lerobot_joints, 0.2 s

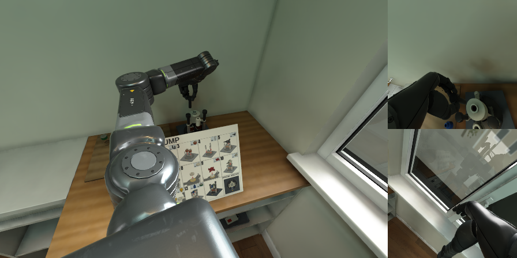R joints 107 49 -65 108 -100 103 -125, 440 -211 1309, 0 0 -100, 100 0 0, 96, tips 15 -12 123, 21 106 124, 4 106 125, -13 107 122, -28 104 102. L joints 81 87 -77 75 52 -101 98, 306 735 1086, 0 -1 -100, 42 -91 1, 19, tips 15 -29 124, 24 -63 125, 6 -62 125, -10 -43 56, -22 -42 51. Torso joints 383. Base. Head 65 41. Camera 25 78 1484, 32 69 -65, 91 -42 0
{"right_j1.pos": 107.5, "right_j2.pos": 48.9, "right_j3.pos": -65.4, "right_j4.pos": 107.6, "right_j5.pos": -99.5, "right_j6.pos": 102.8, "right_j7.pos": -125.1, "right_grip.pos": 100, "right_thumb_x.pos": 14.9, "right_thumb_y.pos": -12.0, "right_thumb_z.pos": 123.1, "right_index_x.pos": 21.1, "right_index_y.pos": 105.6, "right_index_z.pos": 124.2, "right_middle_x.pos": 3.9, "right_middle_y.pos": 106.3, "right_middle_z.pos": 125.3, "right_ring_x.pos": -12.5, "right_ring_y.pos": 106.7, "right_ring_z.pos": 121.6, "right_little_x.pos": -28.1, "right_little_y.pos": 104.4, "right_little_z.pos": 102.2, "left_j1.pos": 80.8, "left_j2.pos": 87.0, "left_j3.pos": -76.8, "left_j4.pos": 74.7, "left_j5.pos": 52.1, "left_j6.pos": -100.6, "left_j7.pos": 98.0, "left_grip.pos": 19, "left_thumb_x.pos": 15.4, "left_thumb_y.pos": -29.2, "left_thumb_z.pos": 124.3, "left_index_x.pos": 23.6, "left_index_y.pos": -63.1, "left_index_z.pos": 125.0, "left_middle_x.pos": 6.1, "left_middle_y.pos": -62.3, "left_middle_z.pos": 125.1, "left_ring_x.pos": -10.4, "left_ring_y.pos": -42.8, "left_ring_z.pos": 55.9, "left_little_x.pos": -21.9, "left_little_y.pos": -41.6, "left_little_z.pos": 51.0, "t1.pos": 382.9, "forward.pos": 0.0, "left.pos": 0.0, "turn_left.pos": 0.0, "pan.pos": 65.1, "tilt.pos": 40.8}

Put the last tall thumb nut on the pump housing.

{"right_j1.pos": 107.5, "right_j2.pos": 49.0, "right_j3.pos": -65.4, "right_j4.pos": 107.7, "right_j5.pos": -99.5, "right_j6.pos": 102.8, "right_j7.pos": -125.1, "right_grip.pos": 100, "right_thumb_x.pos": 14.9, "right_thumb_y.pos": -12.0, "right_thumb_z.pos": 123.1, "right_index_x.pos": 21.1, "right_index_y.pos": 105.6, "right_index_z.pos": 124.3, "right_middle_x.pos": 3.9, "right_middle_y.pos": 106.3, "right_middle_z.pos": 125.3, "right_ring_x.pos": -12.6, "right_ring_y.pos": 106.7, "right_ring_z.pos": 121.6, "right_little_x.pos": -28.2, "right_little_y.pos": 104.3, "right_little_z.pos": 102.2, "left_j1.pos": 80.1, "left_j2.pos": 78.5, "left_j3.pos": -76.7, "left_j4.pos": 57.9, "left_j5.pos": 50.3, "left_j6.pos": -99.7, "left_j7.pos": 100.3, "left_grip.pos": 4, "left_thumb_x.pos": 16.6, "left_thumb_y.pos": -41.4, "left_thumb_z.pos": 121.2, "left_index_x.pos": 22.6, "left_index_y.pos": -57.2, "left_index_z.pos": 123.2, "left_middle_x.pos": 6.3, "left_middle_y.pos": -57.3, "left_middle_z.pos": 122.9, "left_ring_x.pos": -10.2, "left_ring_y.pos": -42.5, "left_ring_z.pos": 55.8, "left_little_x.pos": -21.4, "left_little_y.pos": -41.3, "left_little_z.pos": 51.5, "t1.pos": 382.9, "forward.pos": 0.0, "left.pos": 0.0, "turn_left.pos": 0.0, "pan.pos": 65.1, "tilt.pos": 40.8}
